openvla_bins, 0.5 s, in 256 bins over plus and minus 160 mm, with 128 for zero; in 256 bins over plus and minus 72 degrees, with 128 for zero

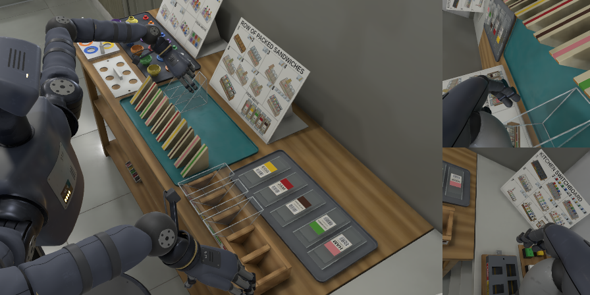R -6 270 875, 0 71 71, 100 0 1, 96, tips 15 -12 123, 21 106 124, 4 106 125, -13 107 122, -28 104 102. L -126 -244 1660, 42 43 80, -51 -61 60, 72, tips 15 -3 124, 24 -90 125, 7 -90 125, -10 -40 66, -21 -39 60. Base. Camera 1111, 0 -71 -71

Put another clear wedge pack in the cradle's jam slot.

128 128 128 128 128 128 255 128 128 128 128 128 128 128 128 128 128 128 128 128 128 128 130 133 134 128 128 128 190 128 128 128 128 128 128 128 128 128 128 128 128 128 128 128 128 128 128
